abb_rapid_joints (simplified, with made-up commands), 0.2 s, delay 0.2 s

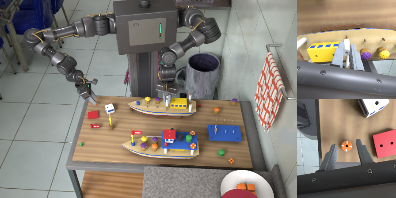R joints 104 77 -124 131 -55 4 51, 340 -352 50, 1 39 -92, 100 -1 0, 42. L joints 111 4 -115 97 -64 19 -28, 504 47 133, 0 1 -100, -51 -86 0, 13. Torso joints 692. Base. Camera 1683 -233 1328, -71 11 -70, 16 99 -1
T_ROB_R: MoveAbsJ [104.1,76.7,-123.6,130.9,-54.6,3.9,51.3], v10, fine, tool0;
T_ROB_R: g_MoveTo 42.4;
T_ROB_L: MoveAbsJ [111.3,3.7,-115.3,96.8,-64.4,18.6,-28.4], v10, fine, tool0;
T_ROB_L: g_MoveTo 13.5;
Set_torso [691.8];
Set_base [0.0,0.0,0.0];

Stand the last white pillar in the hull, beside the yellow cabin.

T_ROB_R: MoveAbsJ [104.1,76.7,-123.7,130.9,-54.5,3.9,51.2], v10, fine, tool0;
T_ROB_L: MoveAbsJ [108.1,2.9,-117.9,96.2,-61.7,15.3,-28.2], v80, fine, tool0;
T_ROB_L: g_MoveTo 0.0;
